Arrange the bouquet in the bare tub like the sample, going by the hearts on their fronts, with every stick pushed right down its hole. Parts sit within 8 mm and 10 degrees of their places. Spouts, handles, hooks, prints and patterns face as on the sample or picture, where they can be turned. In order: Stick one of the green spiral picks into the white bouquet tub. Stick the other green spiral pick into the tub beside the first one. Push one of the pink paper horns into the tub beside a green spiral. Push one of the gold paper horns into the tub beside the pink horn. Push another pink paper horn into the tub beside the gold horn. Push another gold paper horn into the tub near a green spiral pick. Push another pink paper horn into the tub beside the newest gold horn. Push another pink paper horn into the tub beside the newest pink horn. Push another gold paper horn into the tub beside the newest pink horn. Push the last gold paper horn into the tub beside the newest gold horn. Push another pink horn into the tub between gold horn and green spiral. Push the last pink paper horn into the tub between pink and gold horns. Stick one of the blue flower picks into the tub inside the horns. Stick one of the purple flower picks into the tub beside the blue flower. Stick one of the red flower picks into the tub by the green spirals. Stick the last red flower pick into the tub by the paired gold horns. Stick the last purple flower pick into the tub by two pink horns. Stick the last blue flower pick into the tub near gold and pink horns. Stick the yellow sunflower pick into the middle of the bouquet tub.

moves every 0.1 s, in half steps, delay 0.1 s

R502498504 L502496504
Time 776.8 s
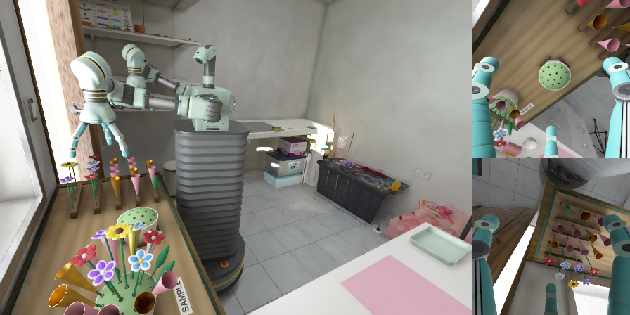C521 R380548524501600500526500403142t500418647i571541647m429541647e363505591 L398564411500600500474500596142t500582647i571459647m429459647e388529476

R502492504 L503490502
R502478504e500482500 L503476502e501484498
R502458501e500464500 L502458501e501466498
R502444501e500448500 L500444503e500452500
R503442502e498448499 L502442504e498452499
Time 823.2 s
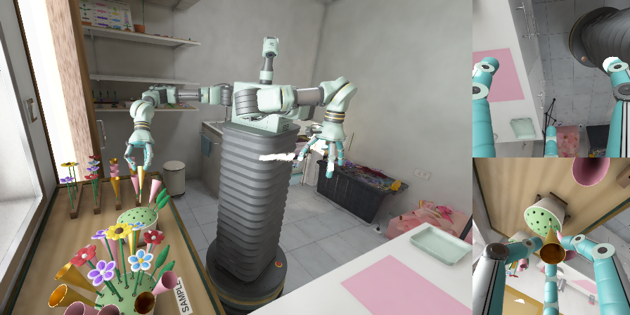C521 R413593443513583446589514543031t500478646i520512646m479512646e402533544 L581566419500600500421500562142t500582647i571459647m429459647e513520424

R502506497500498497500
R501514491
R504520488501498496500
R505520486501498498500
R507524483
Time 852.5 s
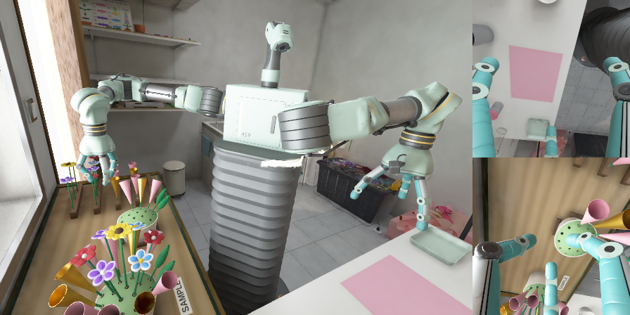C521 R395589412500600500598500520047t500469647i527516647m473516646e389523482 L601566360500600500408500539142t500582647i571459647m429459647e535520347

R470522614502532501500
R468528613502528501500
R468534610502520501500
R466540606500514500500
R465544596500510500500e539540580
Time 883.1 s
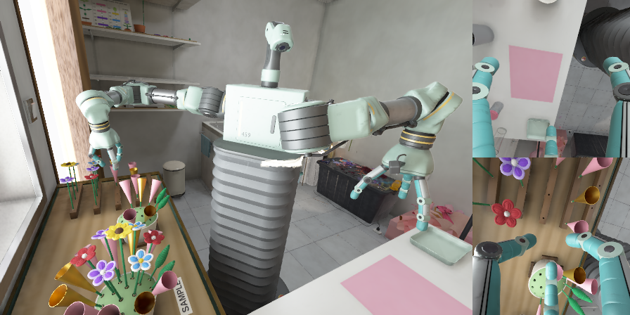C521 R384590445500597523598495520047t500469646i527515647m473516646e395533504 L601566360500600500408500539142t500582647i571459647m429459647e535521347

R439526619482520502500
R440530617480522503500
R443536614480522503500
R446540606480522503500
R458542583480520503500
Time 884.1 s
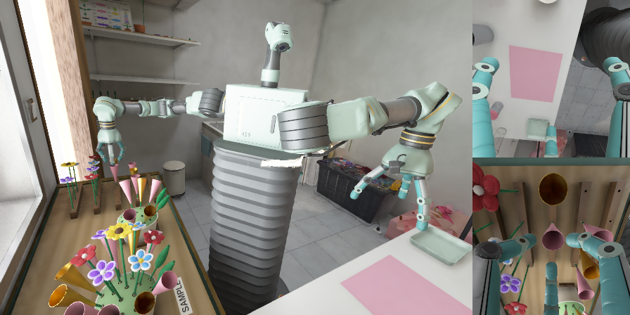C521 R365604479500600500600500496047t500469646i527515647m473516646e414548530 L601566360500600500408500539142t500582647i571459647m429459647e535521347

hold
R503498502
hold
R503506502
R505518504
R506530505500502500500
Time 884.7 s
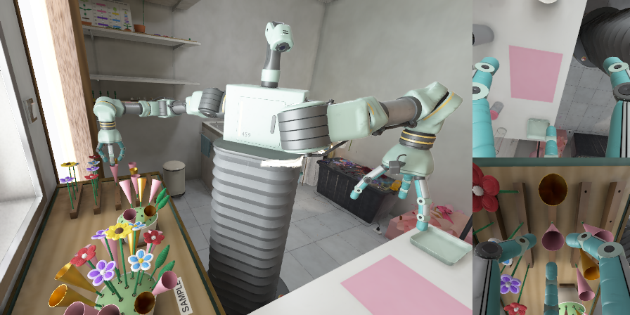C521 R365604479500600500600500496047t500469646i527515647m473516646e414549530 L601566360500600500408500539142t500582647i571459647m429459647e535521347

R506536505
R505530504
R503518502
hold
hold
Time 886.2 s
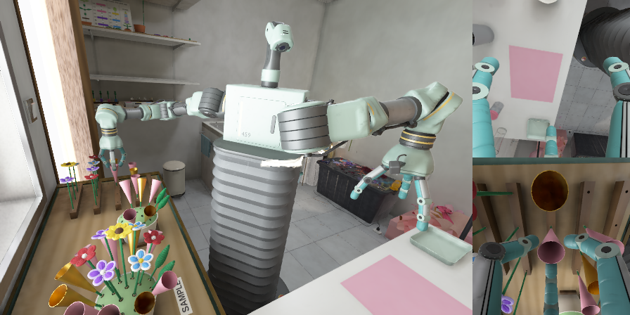C521 R366611480500600500600500495037t500474646i523513647m477513646e415551530 L601566360500600500408500539142t500582647i571459647m429459647e535521347

Rt500503499i496497498m504498499
Rt500502500i498499500m502499500
Rt500502499i497498499m502499499
Ri497498499m503498499
Ri496498499
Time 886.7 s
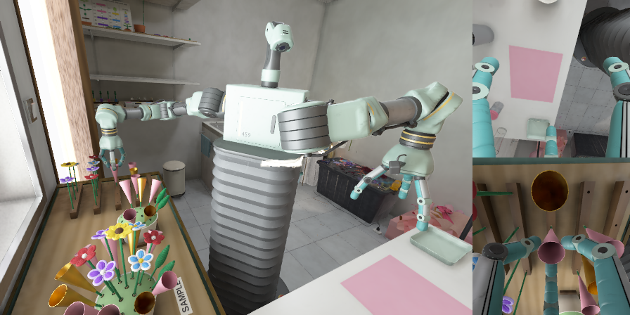C521 R366611480500600500600500495032t500476646i521512646m479512646e415551530 L601566360500600500408500539142t500582647i571459647m429459647e535521347

Rt500502500
hold
hold
hold
R504474501
R504450501e496488499
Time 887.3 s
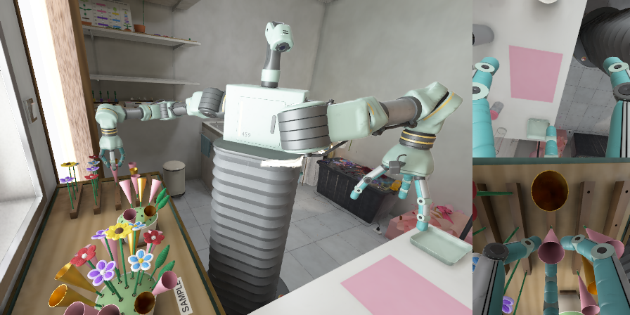C521 R366611480500600500600500495031t500476647i520511647m479512646e415551530 L601566360500600500408500539142t500582647i571459647m429459647e535521347

R504428498e491476499
R507420490
R517422463506498499500
R532430432510498497500
R545444404512498497500
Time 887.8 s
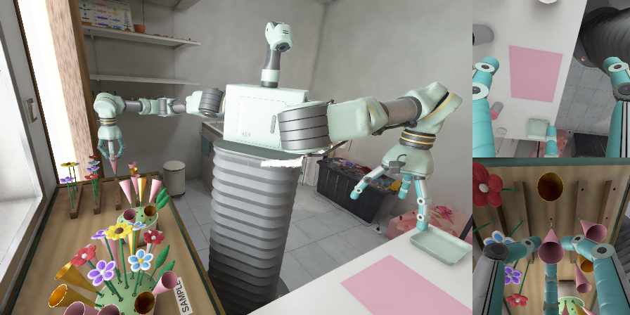C521 R368595475500600502600500496031t500476647i520511647m479512646e411544528 L601566360500600500408500539142t500582647i571459647m429459647e535521347

R552456390512500497500
R554468384514498495500
R555474382514498495500
R554480381514498495500
R555486379515498496500
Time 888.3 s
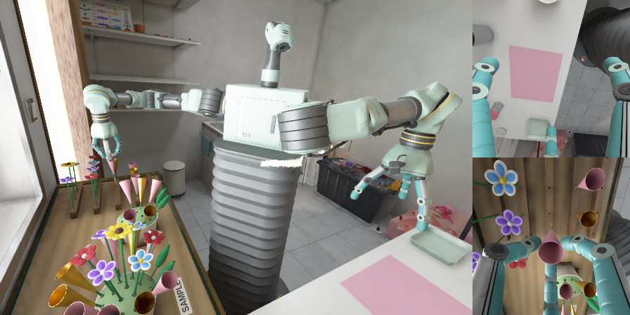C521 R379588450504599513600497497031t500476646i520511647m479512646e398534510 L601566360500600500408500539142t500582647i571459647m429459647e535521347

R553492378515498496500
R552496377516498494500
R552498377516498494500e470438340
R552500377517498493500e481448331
R549500377519498494500
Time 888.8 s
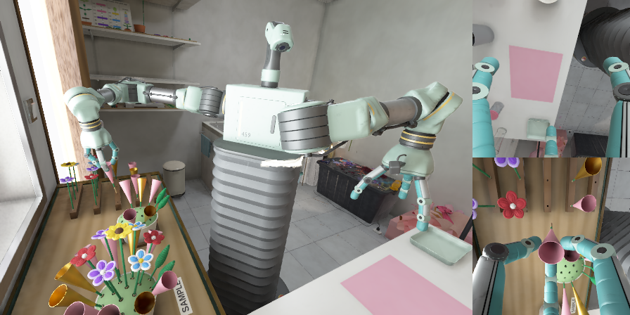C521 R389588423507596526600493498031t500476646i520511647m479512646e389522478 L601566360500600500408500539142t500582647i571459647m429459647e535521347

R550504379519498494500
R553506378521498495500
R556506378521498495500
R558504379522498494500
R558504382522498494500
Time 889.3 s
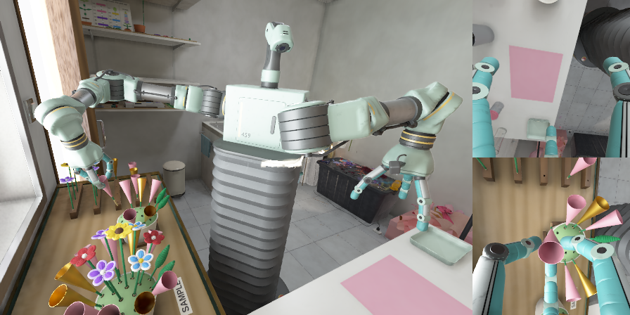C521 R399589399511591540599489498031t500476646i520511647m479512646e393518441 L601566360500600500408500539142t500582647i571459647m429459647e535520347

R560506386523496492500
R560506393522496494500
R552512417519496494500
R539514446515498496500
R522512476
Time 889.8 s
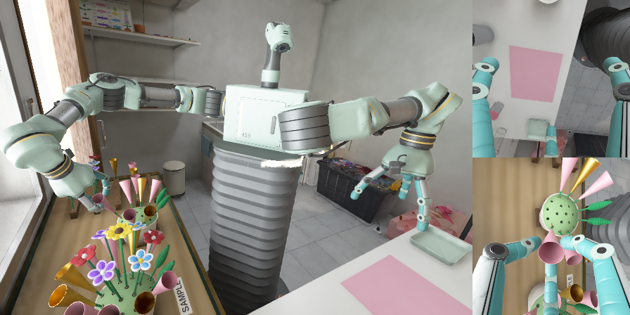C521 R410591376514582555599484498031t500476646i520511647m479512646e409521410 L601567360500600500408500539142t500582647i571459647m429459647e535520347

hold
R502500504
hold
hold
hold
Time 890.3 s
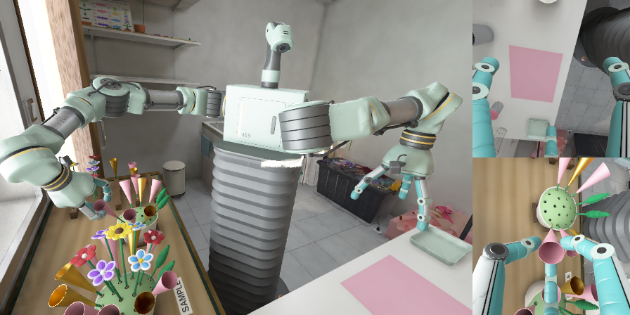C521 R412593375515581557599483498031t500476646i520511647m479512646e411522408 L601566360500600500408500539142t500582647i571459647m429459647e535520347

hold
hold
R502498504
hold
hold
R501506508502500501500
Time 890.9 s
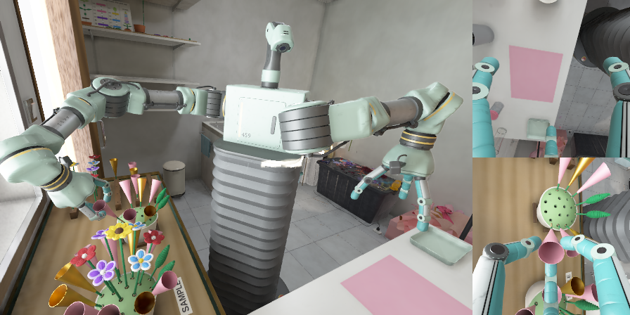C521 R412593375515581557599484498031t500476646i520511647m479512646e411522408 L601566360500600500408500539142t500582647i571459647m429459647e535520347

R501516513
R503520517
R504518515
R505514514
R505512514
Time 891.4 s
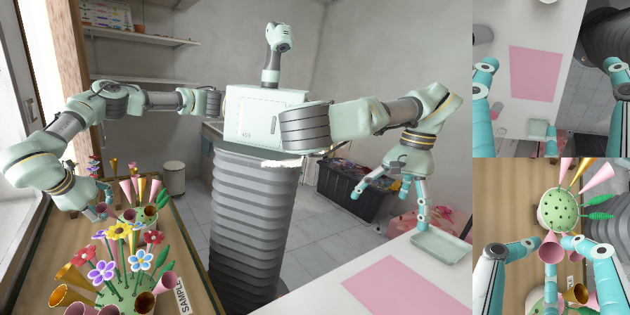C521 R412597377514581557599484498031t500476646i520511647m479512646e410525410 L601566360500600500408500539142t500582647i571459647m429459647e535520347

R506516516
R507520517
R507516515t500502499i499498499m502500500
R506508509t500503499i498498499m502500500
Ri497499499m502499499
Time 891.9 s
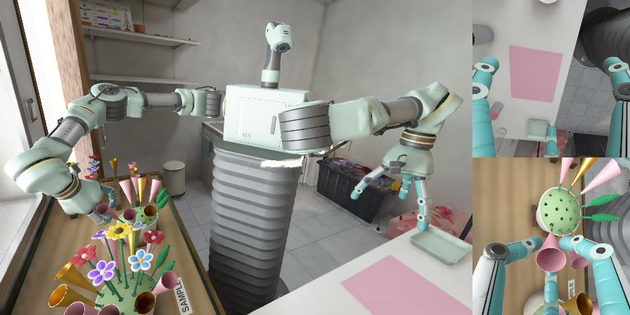C521 R413600379514581557599484498027t500478646i518510646m481511646e408527412 L601566360500600500408500539142t500582647i571459647m429459647e535520347

Rt500501500
Ri498499500m501499500
Ri499499500
R502498504i499500500
R501500506t500499500i501500500m500501500
R503500507t500498500i502501500m498501500
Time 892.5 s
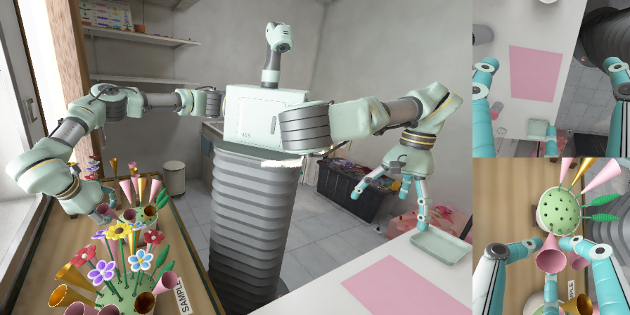C521 R413601380514581557599484498027t500478646i518510646m481511646e408527412 L601566360500600500408500539142t500582647i571459647m429459647e535520347

Rt500496500i503502500m497502500
R502494501t500494500i506504500m494503500
R501486496t500494500i507504500m494503500
R498476489t500495500
R496466482497502498500m497502500
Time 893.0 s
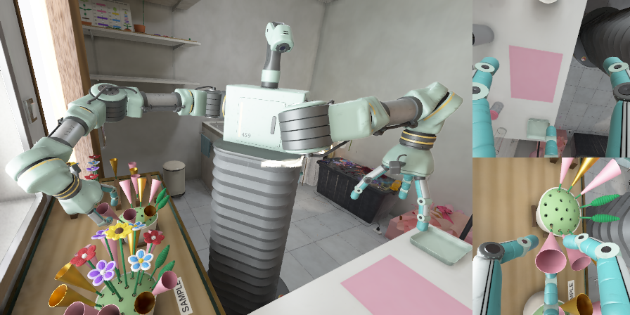C521 R412599379515581557599484497044t500470646i526515646m474515646e408526411 L601566360500600500408500539142t500582647i571459647m429459647e535520347

R495460479495502496500
R494460478495504496500i501501500
R498472486497502498500
hold
hold
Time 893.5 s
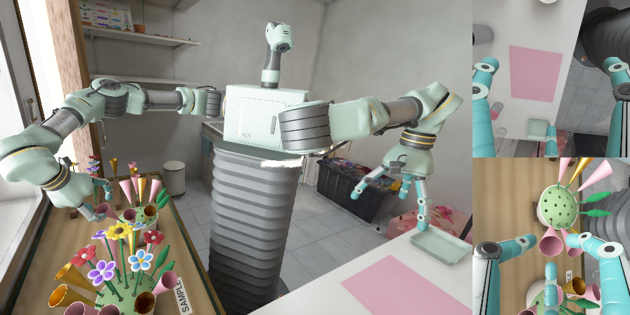C521 R411593375517582555598482496046t500469646i527516646m473515646e410523410 L601566360500600500408500539142t500582647i571459647m429459647e535520347

hold
Rt500503500i497498500m503499500
Rt500511500i490494500m510495500
hold
Rt500511500i490494500m510494500
R502498504t500501500i497498499m502498499
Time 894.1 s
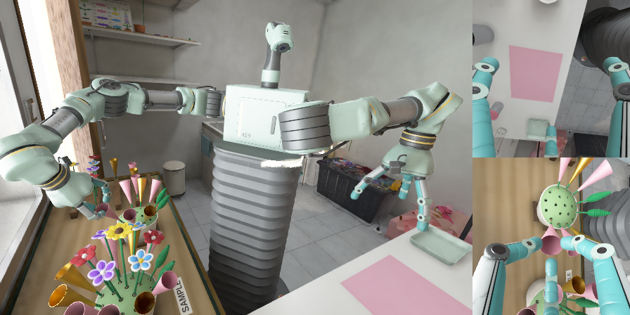C521 R411593375517582555598482496024t500481646i517510646m482511646e410523409 L601566360500600500408500539142t500582647i571459647m429459647e535520347

R502500504t500502500i497498499m503498499
Rt500499500i499500500m500499500
R504502505t500503499i497498499m503498499
R505508511
R506520519i498499499
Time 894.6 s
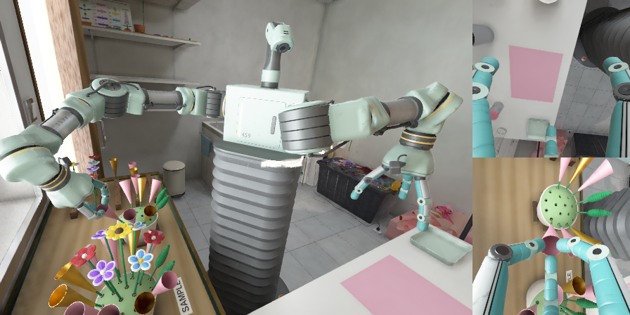C521 R411594375517582555598482496017t500483646i514508645m486508645e410523410 L601566360500600500408500539142t500582647i571459647m429459647e535520347

R509532526t500499501i501501501m499501501
R511540533t500499501i499500500m501500500
R511538533
R509530529t500499501
R506518519i499499500
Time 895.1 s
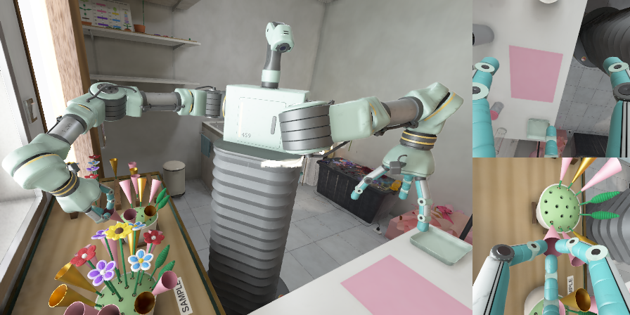C521 R412600379517582555598482497013t500486644i513508645m487508645e406527414 L601566360500600500408500539142t500582647i571459647m429459647e535520347

R505508511
R501490498
R499474487
R498472486
R500478490m501499500
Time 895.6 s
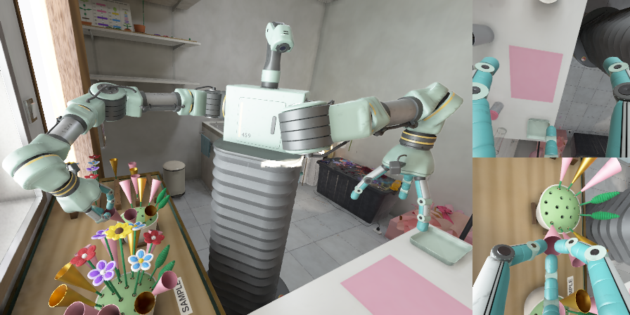C521 R412598378517582555598482496014t500485645i512507645m487508645e408525412 L601566360500600500408500539142t500582647i571459647m429459647e535520347

Rt500500501i502501501m499500502
Rt500501500i499499500m500499500
Ri498499500m501499500
R501494506t500494501i505503501m495503501
R498482513494496501500t500486501i514508501m487508501
R492468529490492500500t500485501i515509501m486508501
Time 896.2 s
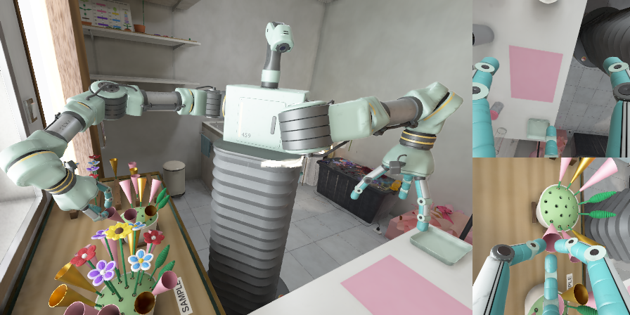C521 R412597378517582555598482497025t500478647i517510646m482510646e407525412 L601566360500600500408500539142t500582647i571459647m429459647e535520347

R482460563483488500500t500490500
R474462597480484500500
R467472624477484501500
R466482633477482501500
R467492634477484501500
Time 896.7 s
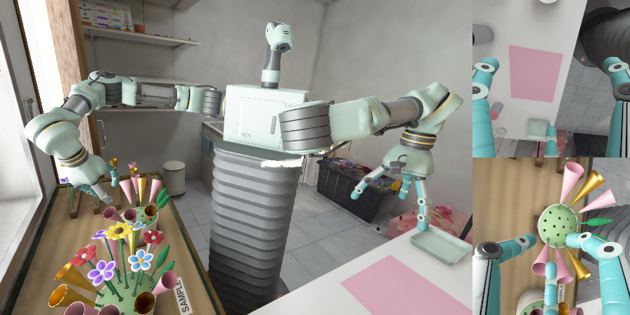C521 R406590397511590543598483510047t500469647i527516647m473515647e393518439 L601566360500600500408500539142t500582647i571459647m429459647e535520347

R469498633479482502500
R469502633479484502500
R469506633479482502500
R471510632478484499500
R473512633480482500500
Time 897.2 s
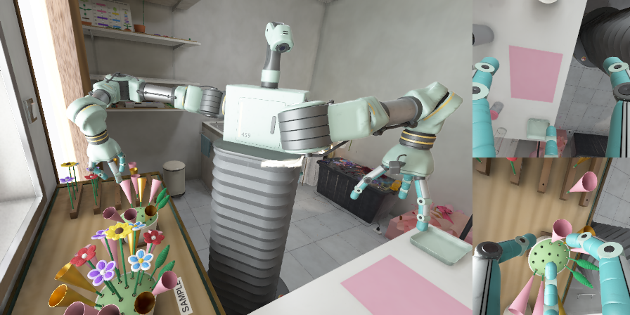C521 R398592428505596527596488527047t500469647i527516647m473515647e389523477 L601566360500600500408500539142t500582647i571459647m429459647e535521347

R476516633480484500500
R479518632479484502500
R481522632479484502500
R483524633480484500500
R486528633482484502500
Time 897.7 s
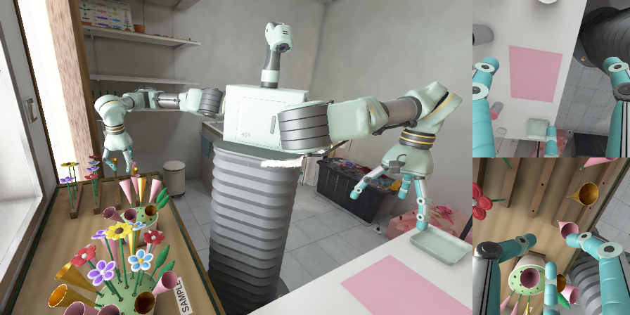C521 R393597453502599512592494539047t500469647i527516647m473515647e401538515 L601566360500600500408500539142t500582647i571459647m429459647e535521347

R489530625482484502500e607550632
R492530600483486503500e595542601
R497528569484488501500
R499518536
R501508516
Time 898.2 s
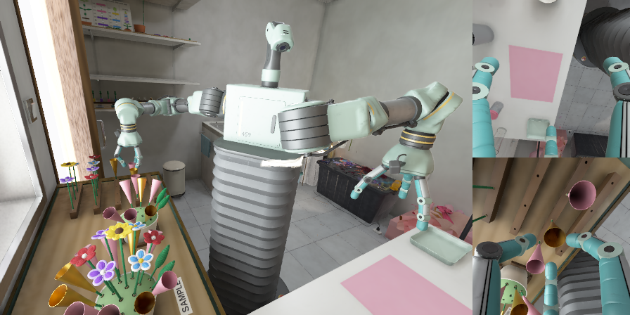C521 R392603473500600500588500548047t500469647i527516647m473515647e421547536 L601566360500600500408500539142t500582647i571459647m429459647e535521347

hold
hold
hold
hold
hold
